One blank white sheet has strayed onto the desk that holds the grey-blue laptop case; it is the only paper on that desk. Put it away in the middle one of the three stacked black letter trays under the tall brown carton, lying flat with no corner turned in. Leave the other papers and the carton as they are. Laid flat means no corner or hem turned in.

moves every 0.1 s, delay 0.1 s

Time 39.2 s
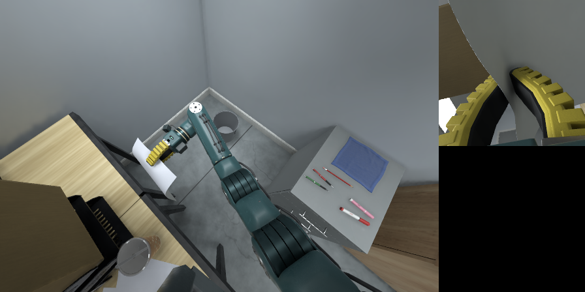C568 R439625284432500427500600500000e513606261

hold
R493500491
R484500481
R477500472
R474499468
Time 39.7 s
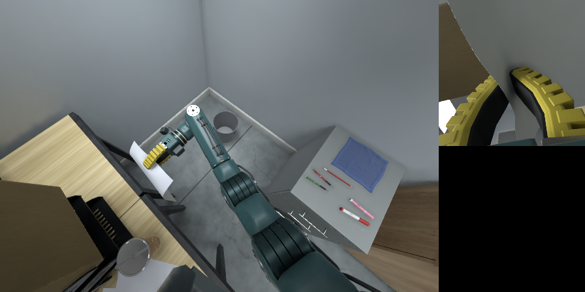C568 R436625280432500426500600500000e512608258

R472499466
R472499466500500500500
R473499468
R474500468
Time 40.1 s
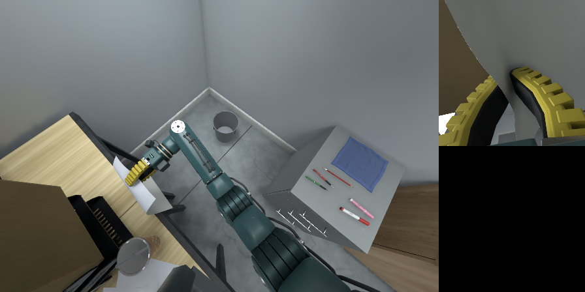C568 R423625265432500426500600500000e510613249

R474500469
R474500470
R475499472500500499500
R476499472
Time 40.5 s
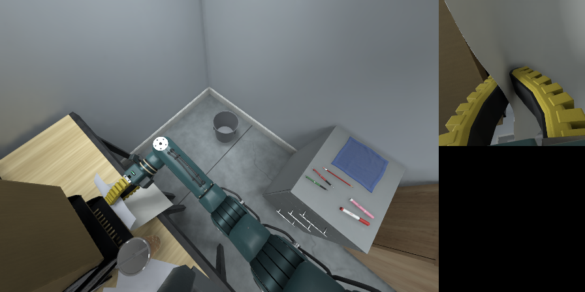C568 R410625250433500426500600500000e505614241

R476500473
R476500474
R477500475
R478500475
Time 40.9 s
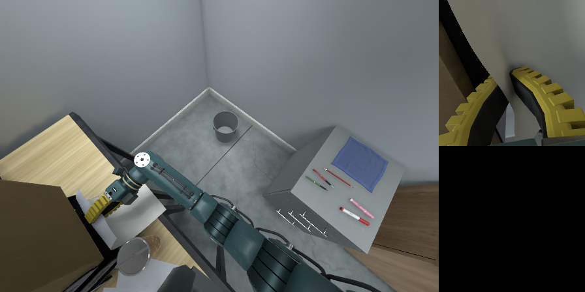C568 R401624239433501426501600500000e501614238

R478501475
R478500475
R478500476
R479500476
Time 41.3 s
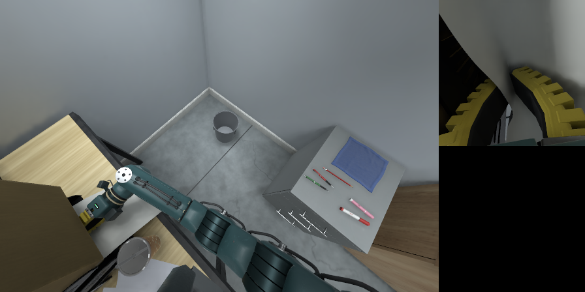C568 R391625228433501426501600500000e495612234

R479500477
R479500477
R479500478
R481502479
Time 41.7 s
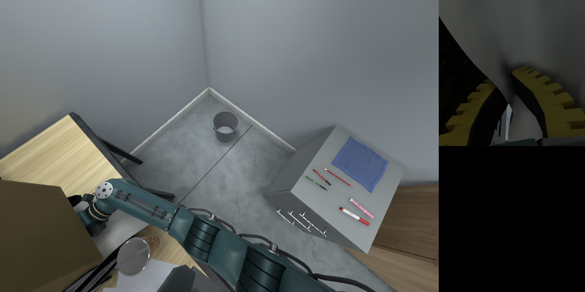C568 R380625216433501426501600500000e487606230

R485501483
R489500488500500500540
R494501494500500500540
R498501499500500500540
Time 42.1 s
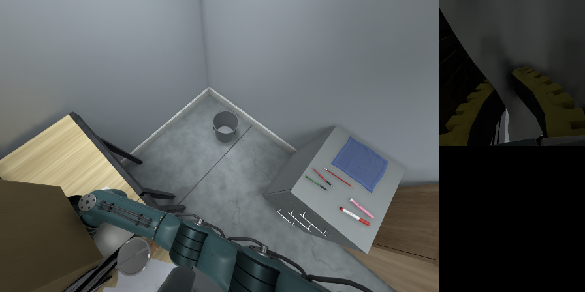C568 R374625210433500426501600500004e482603229

R501501500500500500536
hold
hold
hold
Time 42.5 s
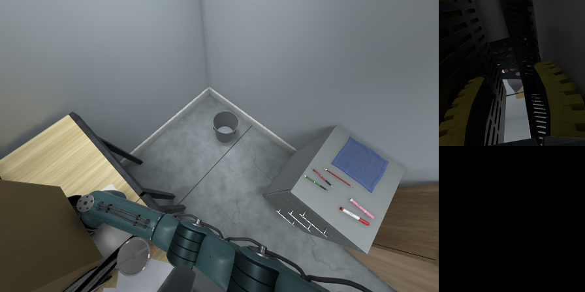C568 R374625209433500426500600500051e482602229

hold
hold
hold
hold
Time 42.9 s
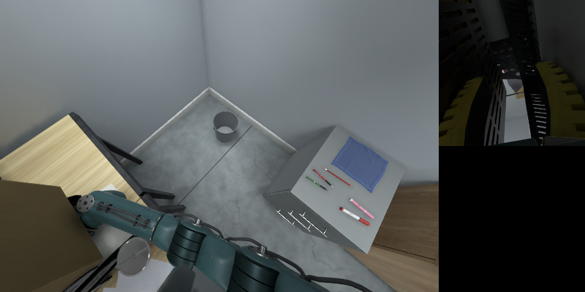C568 R374625209433500426500600500052e482602229

R505499506500500500490
R511498513
R517499519501501500500
R519498521
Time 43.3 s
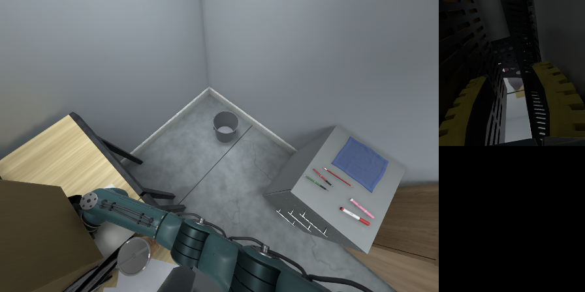C568 R376625212433501426501600500043e484604230

R521499523501500499500
R522499524502500498500
R521500523502500498500
R519502521502499498500
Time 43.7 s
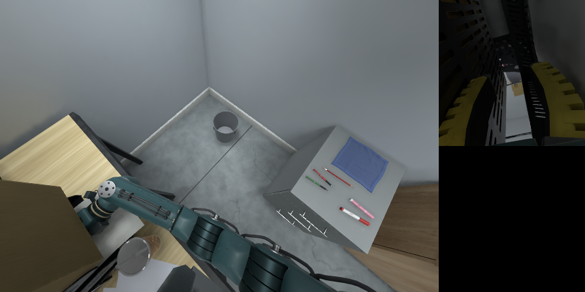C568 R386624223432504427503600503043e494611232

R515503518
R512504514501500499500
R509505509
R505503506
